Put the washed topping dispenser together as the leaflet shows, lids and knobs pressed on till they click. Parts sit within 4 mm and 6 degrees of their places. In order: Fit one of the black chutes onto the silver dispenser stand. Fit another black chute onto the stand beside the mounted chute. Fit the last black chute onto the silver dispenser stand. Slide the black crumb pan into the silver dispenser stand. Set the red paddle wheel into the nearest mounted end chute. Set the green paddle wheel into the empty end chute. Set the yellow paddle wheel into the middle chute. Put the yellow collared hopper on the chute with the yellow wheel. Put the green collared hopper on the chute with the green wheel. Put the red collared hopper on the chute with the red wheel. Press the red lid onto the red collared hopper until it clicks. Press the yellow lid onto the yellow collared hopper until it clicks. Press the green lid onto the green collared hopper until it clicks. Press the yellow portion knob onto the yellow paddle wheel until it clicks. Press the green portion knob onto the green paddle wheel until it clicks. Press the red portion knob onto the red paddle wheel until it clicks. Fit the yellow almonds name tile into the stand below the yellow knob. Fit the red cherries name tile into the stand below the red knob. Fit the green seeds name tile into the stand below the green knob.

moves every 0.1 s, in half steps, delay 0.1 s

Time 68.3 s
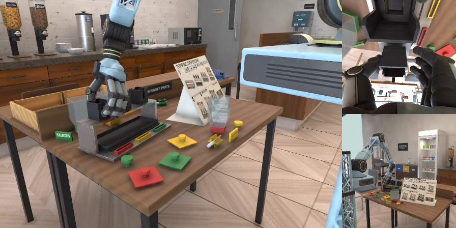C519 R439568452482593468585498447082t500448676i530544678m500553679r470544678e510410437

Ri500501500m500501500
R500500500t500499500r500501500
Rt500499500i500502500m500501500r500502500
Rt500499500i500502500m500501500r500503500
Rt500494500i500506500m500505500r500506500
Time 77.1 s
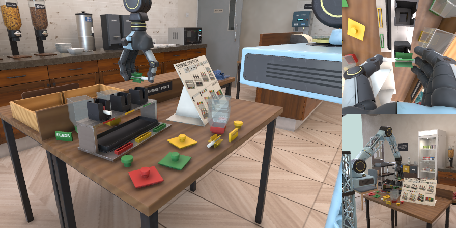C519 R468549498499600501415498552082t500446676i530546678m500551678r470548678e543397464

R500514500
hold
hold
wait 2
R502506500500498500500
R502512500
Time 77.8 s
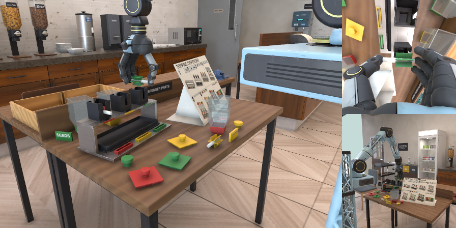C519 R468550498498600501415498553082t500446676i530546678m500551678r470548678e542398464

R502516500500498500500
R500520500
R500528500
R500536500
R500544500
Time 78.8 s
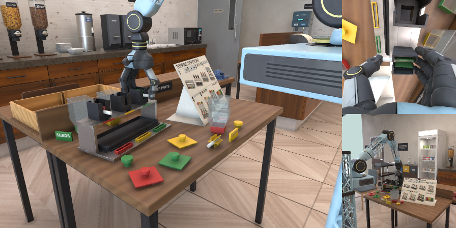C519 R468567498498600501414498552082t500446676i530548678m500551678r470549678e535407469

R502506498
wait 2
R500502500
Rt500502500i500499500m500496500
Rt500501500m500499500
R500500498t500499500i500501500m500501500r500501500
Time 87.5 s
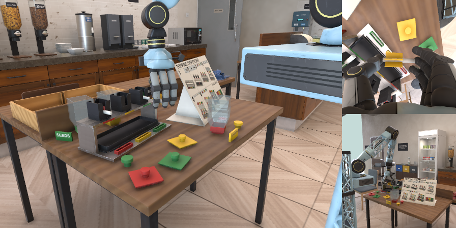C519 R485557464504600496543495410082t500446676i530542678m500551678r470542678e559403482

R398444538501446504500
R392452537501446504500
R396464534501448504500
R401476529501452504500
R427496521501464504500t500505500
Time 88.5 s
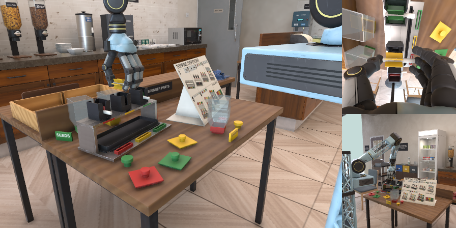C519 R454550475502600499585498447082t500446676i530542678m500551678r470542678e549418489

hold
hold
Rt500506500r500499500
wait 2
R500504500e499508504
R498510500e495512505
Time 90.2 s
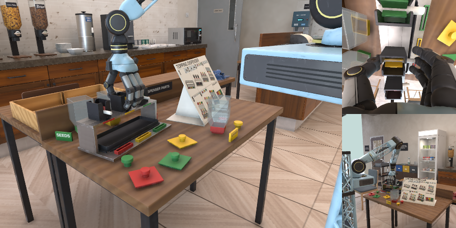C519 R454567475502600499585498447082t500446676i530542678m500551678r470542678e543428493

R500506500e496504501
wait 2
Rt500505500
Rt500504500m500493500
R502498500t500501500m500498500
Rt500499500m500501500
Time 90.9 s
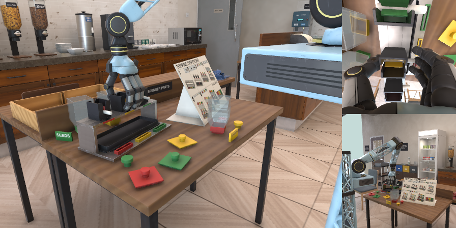C519 R454568475501600499585498447082t500446676i530542678m500552679r470541678e543429493

Ri500501500r500501500
R500498500t500499500i500502500m500501500r500502500
Rt500499500m500501500
Rt500497500i500504500m500503500r500504500
Rt500493500i500509500m500506500r500509500
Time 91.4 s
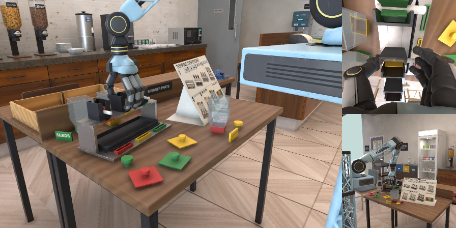C519 R454568475501600499585498447086t500444676i530544678m500554679r470543678e543428493

R500500500t500493500i500513500m500507500r500513500
Rt500495500i500511500m500504500r500512500
Rt500499500m500501500
R500496500m500499500
R500488500t500502500m500498500
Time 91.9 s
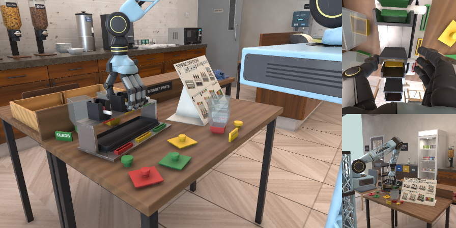C519 R454568475501600499585498447097t500439676i530557678m500559679r470557678e543428493

R500474500
R500458500
R500446500t500500499i500502500m500500499r500501500
R502440500500504500500
R499448504500516498500m500501500
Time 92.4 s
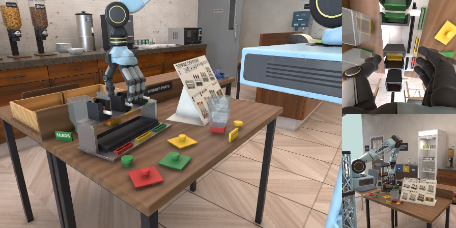C519 R454557475501600499584499446094t500440676i530558678m500558678r470558678e547422491

R494464509500538500500t500499500m500501500
R486478520500556500500
R482484531500564500500e492490486
R476484544500564500500e489498492
R469486557500564500500
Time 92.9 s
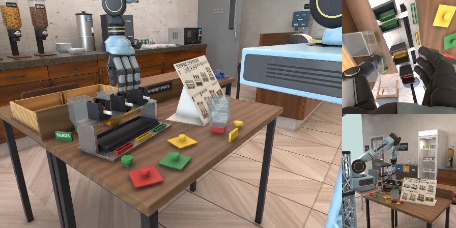C519 R451551480501600499557499418096t500439676i530558678m500559678r470558678e547417487

R464488567500564500500
R459494572500564500500
R454500575500562500500
R452510575500562500500
R455518571502562500500
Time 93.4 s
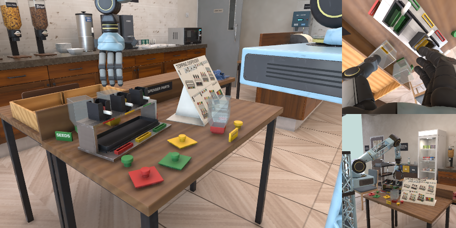C519 R439549499501600498498498400096t500439676i530558678m500559678r470558678e539423486

R459524560502564500500
R467522545502564502500
R476516530500562502500e477520494
R487510518500558502500e483510493
R496514509500550500500e487504492
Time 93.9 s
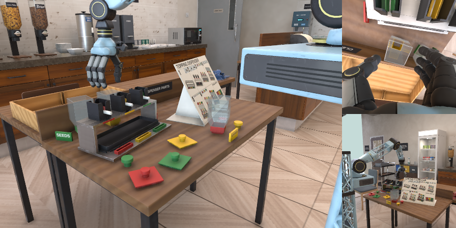C519 R432554510499600498445498416096t500439676i530558678m500559678r470558678e531430485

R500522502502536500500e489502492
R500528498502518500500
R500524498
hold
R500502502500500500500
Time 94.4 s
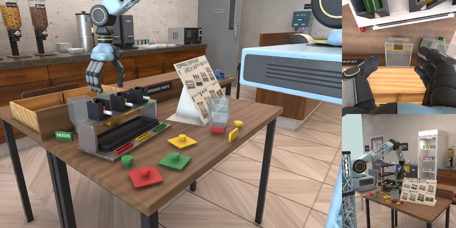C519 R432559510499600499432499427096t500439676i530558678m500559678r470558678e529432484

hold
R500500500
hold
hold
hold
R502510500
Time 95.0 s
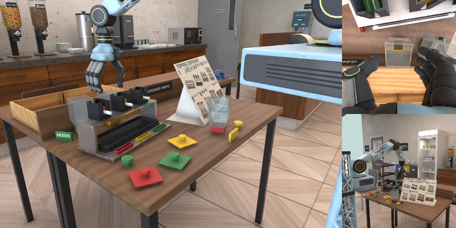C519 R431559510499600499432499427096t500439676i530558678m500559678r470558678e528432484

R504520501
R504534501
R502538500500502502500t500502500i500499500m500498500r500498500
R502536500t500506500i500495500m500495500r500495500
R502530500t500509500i500492500m500491500r500492500
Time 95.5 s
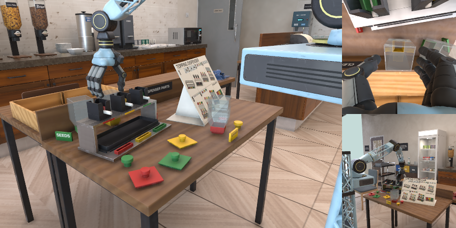C519 R432566510499600499431498427095t500440676i530558678m500558678r470557678e527436485

R500520500t500511500i500489500m500489500r500490500
R500512498t500509500i500489500m500489500r500490500
R500504500t500504500i500495500m500495500r500495500
Rt500501500i500500499m500499500r500500499
R500502500t500513498i500495499m500495499r500495499
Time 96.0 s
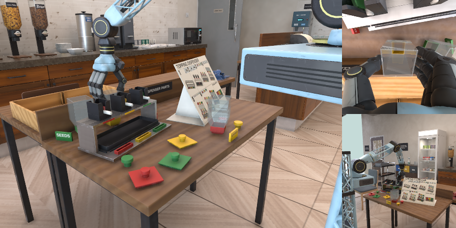C519 R432570510498600499431498427077t500447676i530548678m500548678r470548678e527437485

Rt500526496i500488499m500488499r500488499
Rt500534493i500483498m500483498r500483498
Rt500532493m500482498r500483498
Ri500482497m500481497r500481497
R500492500t500530494i500482498m500482498r500482498
R500480498500502500500t500528494i500483498r500483498
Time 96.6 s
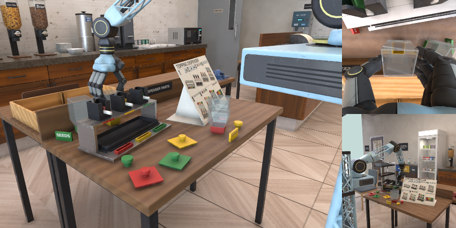C519 R432570510498600499431498427074t500451675i530548678m500548678r470548678e526437485

R503456492500512500500i500484498m500483498
R509432483500528500500t500527495m500484498r500484498
R513410472500544498500
R517398464498554498500i500485498
R515394460498558498500t500526495
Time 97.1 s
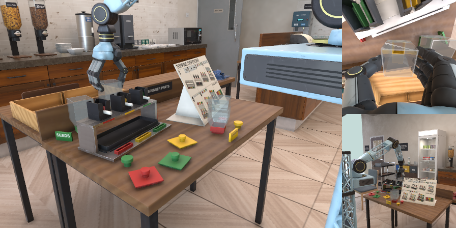C519 R434552505498600499414498449074t500450676i530547678m500548678r470548678e530422478

R515396462498560500500
R513396460500560500500e524422447
R512398457498560500500
R517408452498558498500
R526424448498558498500
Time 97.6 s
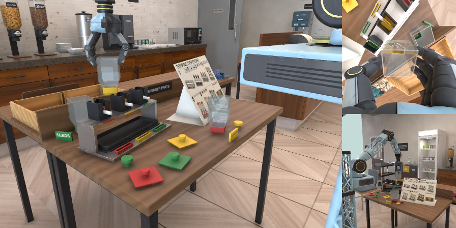C519 R438527495498600500400498500074t500450676i530547678m500548678r470548678e536402464

R538440438498558498500
R547454433500558500500
R550472436500554500500
R547488443498548500500
R531506463498532500500
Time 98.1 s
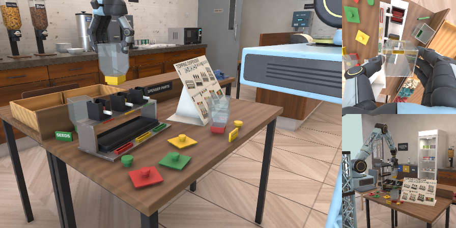C519 R449517479498600501412498547074t500450676i530547678m500548678r470548678e544387448

R515520482498516498500
R505526495
R500526500
R500516500500498500500
hold
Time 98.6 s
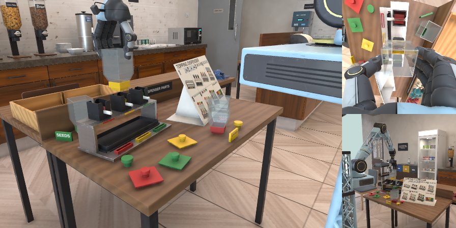C519 R451523477499600501415499553074t500450676i530547678m500548678r470548678e542387447

hold
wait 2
R497502493507500497500
R494506487513500494500
R491510480518500491500
R491510484516500491500
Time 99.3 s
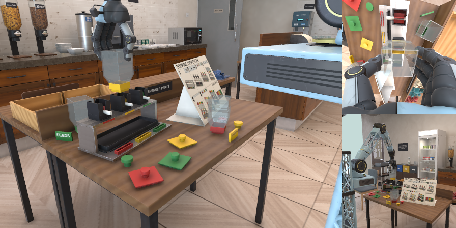C519 R450524475501600506415498553074t500450676i530547678m500548678r470548678e539387443

R496512491511500494500
R498510498
R500508498
R498504498
R499502496
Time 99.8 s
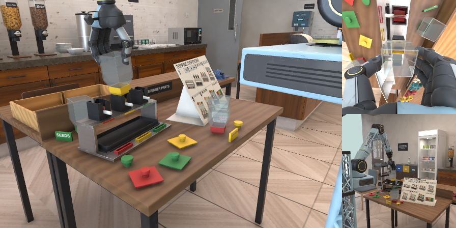C519 R449526474505599513415497553074t500450676i530547678m500548678r470548678e535388440

R499502496
R500502500498500502500
R503504505495500503500
R506504511491500506500
R510504514488500508500
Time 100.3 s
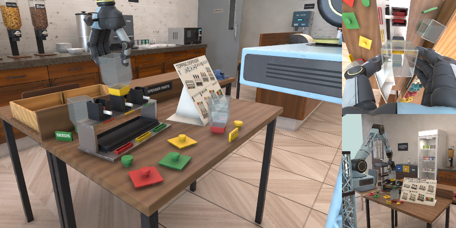C519 R449527473504599511415497553074t500450676i530547678m500548678r470548678e536389442

R511504516489500506500
R510506514491500506500
R506504509493500505500
R503502505
hold
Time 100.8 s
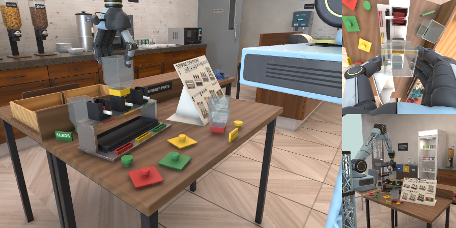C519 R451529476498600503415497553074t500450676i530547678m500548678r470548678e540389448

R500500500
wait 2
Rt500513498i500492499m500492499r500492499
Rt500499500i500499500m500499500r500499500
Ri500501500m500501500r500501500
hold
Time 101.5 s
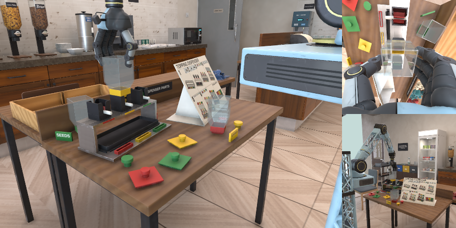C519 R451529477498600503415497553076t500448675i530548678m500548678r470548678e540389448

Rt500501500i500501500m500501500r500501500
Rt500499500i500501500m500501500r500501500
Rt500496500i500505500m500505500r500505500
Rt500493500i500508500m500508500r500508500
R500496500i500506500m500506500r500506500
R500488500t500497500i500503500m500503500r500502500
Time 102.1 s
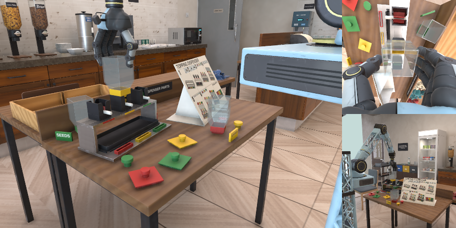C519 R451529477498600503415497553089t500443676i530555678m500556678r470556678e540389448

R500474500
R500458500
R500448500498508500500t500497500i500503500m500503500r500503500
R498446500498522500500
R490454500498538500500
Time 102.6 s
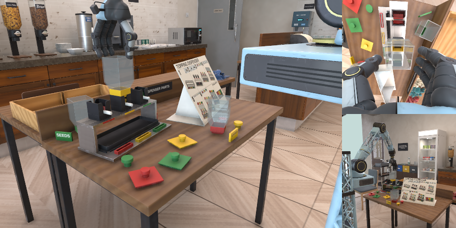C519 R451519477498600502419497558094t500441676i530558678m500558678r470557678e543385445

R478466500500550500500m500501500r500501500
R464484500498556500500
R449500501498560500500
R436514505498560500500
R428528505500560500500e436546503
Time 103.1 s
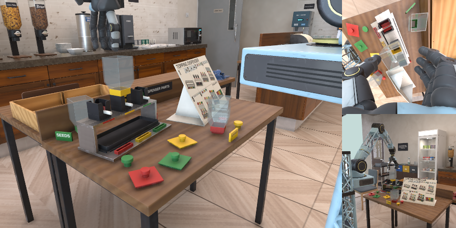C519 R440515477500600501456498590096t500440676i530558678m500558678r470558678e535389441

R423542510500560500500e430556506
R422552514500560502500
R426560517500560502500
R430566518502560502500
R438568517502560502500
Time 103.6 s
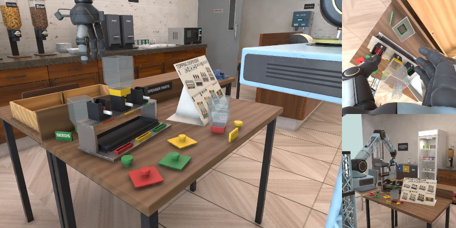C519 R421528480501600501509499600096t500440676i530558678m500558678r470558678e516405442

R447568515500560502500
R457568515500560502500
R465568512500560500500
R472566507502558500500
R481562505502554500500
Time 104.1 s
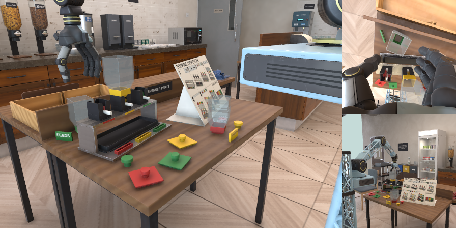C519 R410546484502600501558498581096t500440676i530558678m500558678r470558678e502422440

R489558504502544502500
R493554505502534502500
R497546504502522502500
R498532500
R500520498500502500500
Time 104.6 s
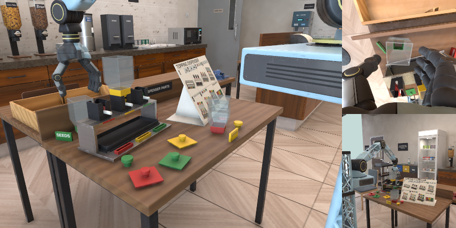C519 R408558484501600501578498563096t500440676i530558678m500558678r470558678e497430439

hold
hold
hold
hold
hold
R502510502
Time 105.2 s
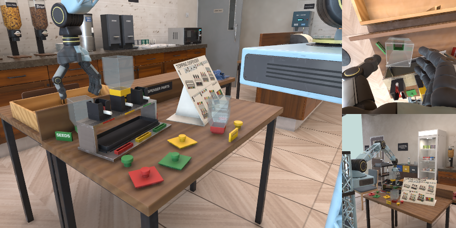C519 R408559484501600501578498563096t500440676i530558678m500558678r470558678e497431439

R502520502
R502532502500498500500
R500536502t500502500i500498500m500498500r500498500
R502536502t500506500i500495500m500495500r500494500
R500530500t500509500i500491500m500491500r500491500
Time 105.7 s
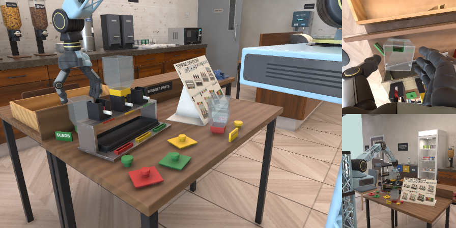C519 R409566485502600501577498564094t500440676i530558678m500558678r470558678e495436440

R500518500t500511500i500489500m500489500r500489500
R500510498t500509500i500489500m500489500r500495500
R502504500t500504500i500495500m500495500r500495500
Rt500505500i500498500m500498500r500497500
Rt500518498i500492499m500492499r500491499
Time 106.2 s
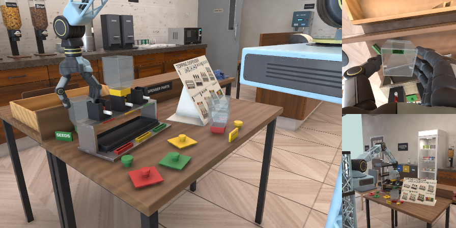C519 R409569485501600501577498564077t500448676i530548678m500548678r470548678e494437440

R500504500t500530494i500485498m500486498r500485498
Rt500534493i500483498m500483498r500483498
Ri500481497m500481497r500481497
R500502500t500531494i500482498m500482498r500482498
R500494500t500529494i500483498m500483498r500483498
R502484500500498500500i500484498m500484498r500484498
R514462502500486500500t500528495
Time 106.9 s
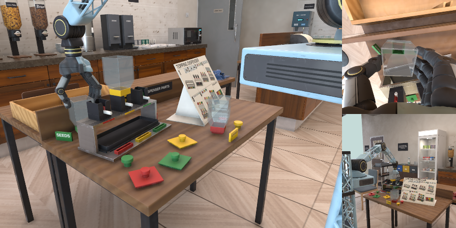C519 R409568485501600501577498564074t500450675i530548678m500547678r470547678e495436440

R527442507500470500500t500527495
R540424513500456500500i500485498m500485498r500485498
R551420519498448500500e557426531
R555418530498442500500
R558420541498442500500
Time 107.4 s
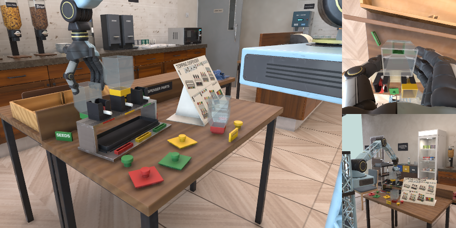C519 R419551488500600501547499588074t500450675i530548678m500547678r470547678e506420445

R554420550500442500500
R552424558500444500500
R551426568500444500500
R552432570500444498500
R554436563500442498500
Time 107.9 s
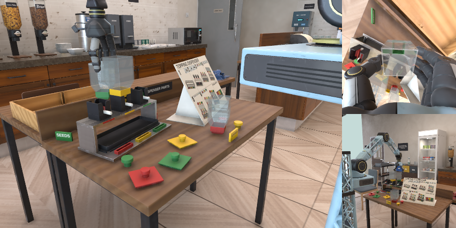C519 R432532503499600502498498600074t500450675i530548678m500547678r470547678e522407454

R556442551500442500500
R561450531500442500500
R565454514500442500500
R569462492500440498500
R573466479500440498500
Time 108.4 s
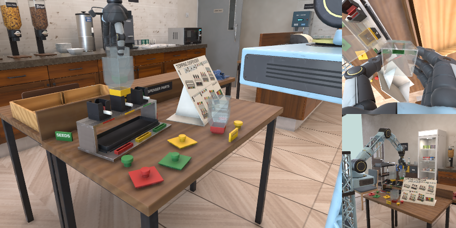C519 R448520510499600501448498586074t500450675i530548678m500547678r470547678e538397459

R577474465500442498500
R575482459500444500500
R562494460500454500500
R544506469500466498500e537480499
R524518482498482498500e517496507
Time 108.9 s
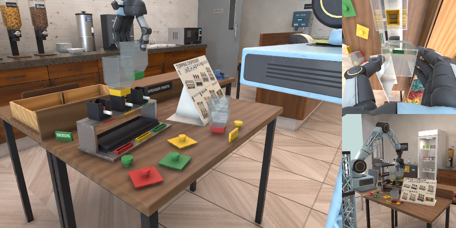C519 R464517501498600502417497555074t500450675i530548678m500547678r470547678e553386456

R510524492
R502524498
R500520498
hold
R500502500
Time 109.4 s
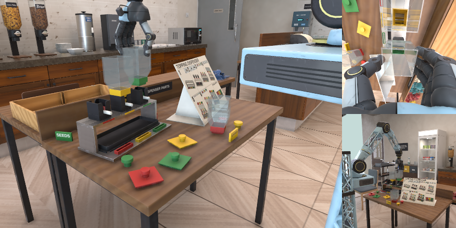C519 R466522500499600501415499553074t500450675i530548678m500547678r470547678e552387458

hold
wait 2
R497504493507498497500
R492506486511498494500
R489510480514498490500
R491512482514500490500
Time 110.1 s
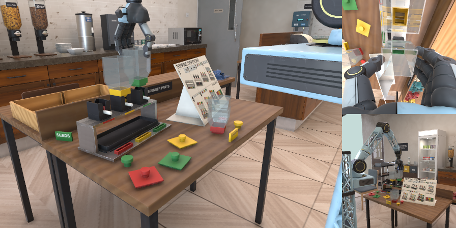C519 R464523498501600505415498552074t500450675i530548678m500547678r470547678e548387454

R496514491
R498512498504500499500
R500508500
R499504496
R497502493
